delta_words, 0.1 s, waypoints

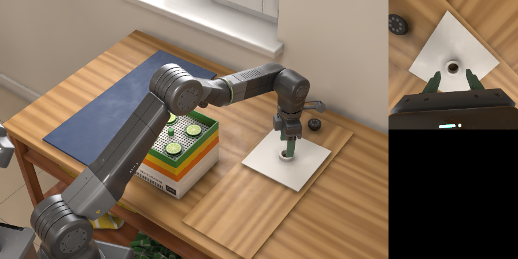R 222 1283 1297, -1 100 0, 13 0 -99, 62. Base. Camera 1352, -3 68 73, 100 4 0

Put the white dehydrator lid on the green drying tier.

R right 2 down 16 tipaway 0 B500500500
